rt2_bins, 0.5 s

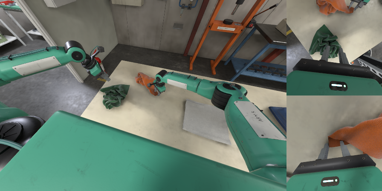R 647 57 816, 5 5 -100, 69 72 7, 40. L 476 371 1068, 29 -27 -92, -68 -73 0, 30. Base. Head 17 54. Camera 124 24 1491, 55 17 -82, 30 -95 0

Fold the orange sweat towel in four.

0 128 128 128 128 128 128 176 128 128 128 128 128 128 185 128 128 128 128 128
